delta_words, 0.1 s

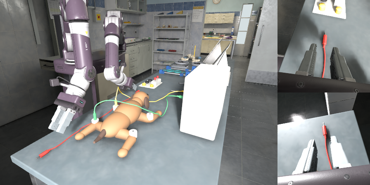R -280 328 505, -33 70 -63, -88 1 47, 30. L -41 342 960, 39 58 72, 88 0 -48, 30. Base. Camera 1257, 0 36 93, 100 0 0

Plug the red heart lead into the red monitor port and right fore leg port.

R left 4 down 6 near 5 L right 4 down 3 away 5 tipaway 0 B500500500
